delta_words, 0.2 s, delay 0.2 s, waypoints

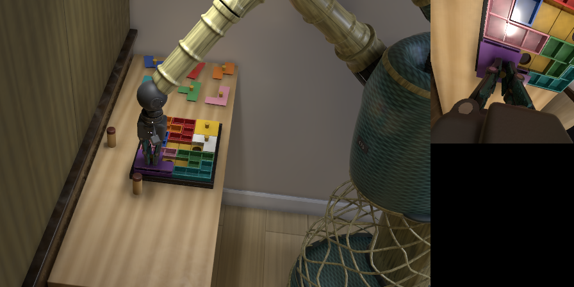R -105 1222 1341, 0 100 0, 100 0 -9, 12. Camera 1291, 5 65 76, 100 -7 0

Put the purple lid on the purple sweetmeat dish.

R down 2 away 2 close 11
